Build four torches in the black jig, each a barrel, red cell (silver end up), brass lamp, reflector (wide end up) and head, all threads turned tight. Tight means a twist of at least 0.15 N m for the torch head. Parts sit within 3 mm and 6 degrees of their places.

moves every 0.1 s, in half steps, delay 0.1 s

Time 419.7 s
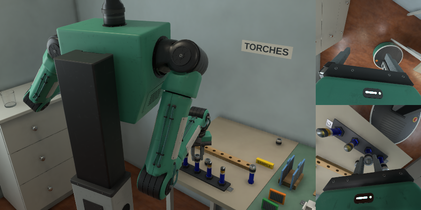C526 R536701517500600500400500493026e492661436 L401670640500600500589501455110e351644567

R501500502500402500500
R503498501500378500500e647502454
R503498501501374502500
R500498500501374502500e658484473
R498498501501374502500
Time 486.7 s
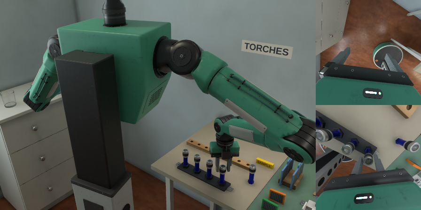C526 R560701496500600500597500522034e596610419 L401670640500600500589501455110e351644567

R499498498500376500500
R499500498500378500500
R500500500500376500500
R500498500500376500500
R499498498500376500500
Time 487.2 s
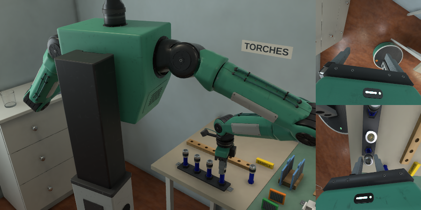C526 R560701496500600500522500597034e603604425 L401670640500600500589501455110e351644567

R499498498500392500487
R499500498500476500500
R499500498500566500500e490510487
R497500499500614500500
R497500499500624500500
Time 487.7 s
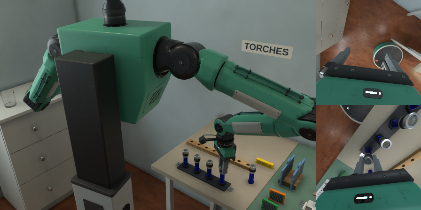C526 R560701496500600499500501600026e603605425 L401670640500600500589501455110e351644567

R497500499502626499500
R499500498503626501500
R499500498501626502500e471524471
R500500500501624502500
R497500499500624500500
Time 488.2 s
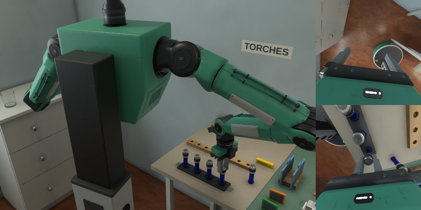C526 R560701496500600500591501542026e596610418 L401670640500600500589501455110e351644567

R497500499500624500500
R498500501500624500500
R498500501500624500500
R497500499500624500500
R499500498502624499500
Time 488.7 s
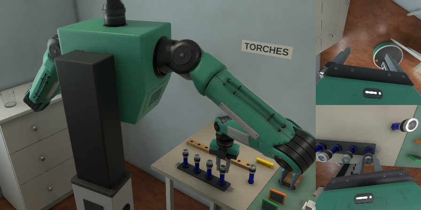C526 R560701496500600499584500446026e584620411 L401670640500600500589501455110e351644567

R499500498502624499500
R498500501500624500500
R498500501501624502500
R498500501503624501500
R499500498502624499500
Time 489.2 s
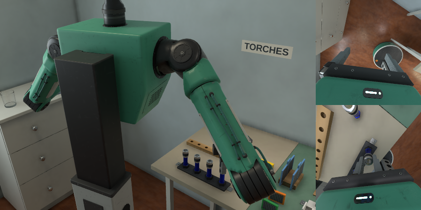C526 R560701496500600499488499401026e554638404 L401670640500600500589501455110e351644567

R498500501500624500500e359564535
R498500501500624500500
R498500501500624500500e365554565
R500500500500624500500
R500500500501614502500e383538583
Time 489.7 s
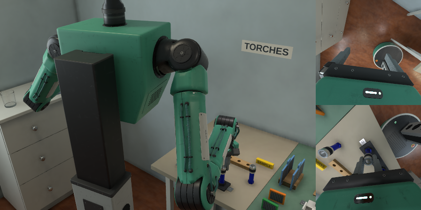C526 R560701496500600500405500469026e517654414 L401670640500600500589501455110e351644567

R498500501503574501500
hold
hold
R500500500501498502500
R501500502501490502510
